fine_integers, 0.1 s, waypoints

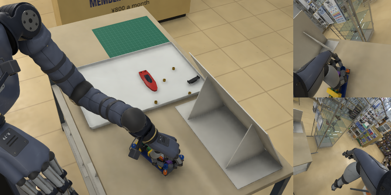R 472 -189 468, 0 0 -100, 100 0 0, 96, tips 15 -12 123, 21 106 124, 4 106 125, -13 107 122, -28 104 102. L 574 193 65, 0 0 -100, -96 -29 0, 6, tips 18 -32 107, 19 -60 108, 7 -45 64, -10 -42 58, -22 -41 52. Base. Camera 789 -418 1010, -30 65 -70, 91 42 0
47246,-18920,46764,-22224,-22194,14,9600,1494,-1206,12306,2111,10565,12424,395,10633,12532,-1254,10669,12163,-2810,10437,10222,57357,19266,6549,-25274,18650,41,553,1779,-3187,10682,1884,-6003,10794,668,-4477,6439,-1015,-4218,5762,-2166,-4126,5194,0,0,0

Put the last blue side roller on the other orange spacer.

47237,-18927,46783,-22222,-22198,20,9600,1492,-1200,12307,2112,10562,12425,393,10631,12533,-1256,10666,12164,-2811,10436,10223,57319,19370,5649,-25276,18663,24,0,1760,-3258,10569,1955,-5520,10531,670,-4485,6441,-1043,-4159,5751,-2110,-4046,5247,18,29,-6
